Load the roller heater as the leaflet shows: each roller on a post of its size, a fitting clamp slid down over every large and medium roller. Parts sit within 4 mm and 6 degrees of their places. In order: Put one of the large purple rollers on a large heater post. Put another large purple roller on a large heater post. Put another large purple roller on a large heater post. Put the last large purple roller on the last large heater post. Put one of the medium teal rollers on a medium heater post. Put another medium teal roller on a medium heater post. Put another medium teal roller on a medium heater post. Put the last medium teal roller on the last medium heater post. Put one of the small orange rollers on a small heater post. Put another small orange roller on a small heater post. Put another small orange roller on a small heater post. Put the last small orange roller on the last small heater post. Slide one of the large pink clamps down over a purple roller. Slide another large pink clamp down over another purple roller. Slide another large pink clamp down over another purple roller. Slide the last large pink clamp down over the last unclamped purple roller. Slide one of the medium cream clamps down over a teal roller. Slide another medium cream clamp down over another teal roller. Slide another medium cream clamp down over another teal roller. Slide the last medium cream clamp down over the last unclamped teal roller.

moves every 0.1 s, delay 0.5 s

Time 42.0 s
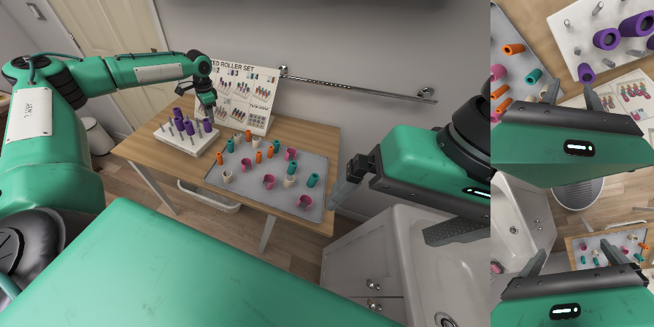C550 R548553274499600500407499538110e639511264 L468606401500600500453500588048e395539346

hold
L500501499
hold
hold
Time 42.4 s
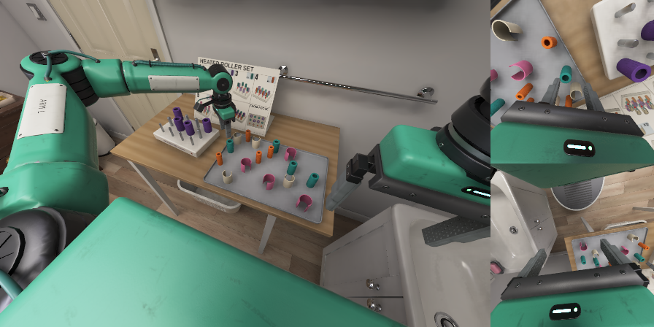C550 R548553274499600500407499538110e639511264 L483613387500600500453500588048e400539349

hold
hold
L499499499
hold
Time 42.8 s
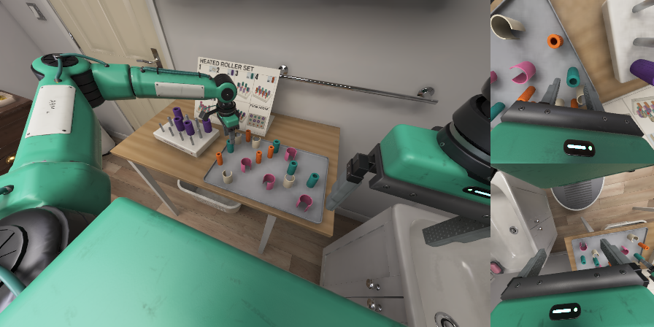C550 R548553274499600500407499538110e639511264 L485618385500600500453500588048e402541350

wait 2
L500509500
L500519501
L500523501
L500520500
L500511499
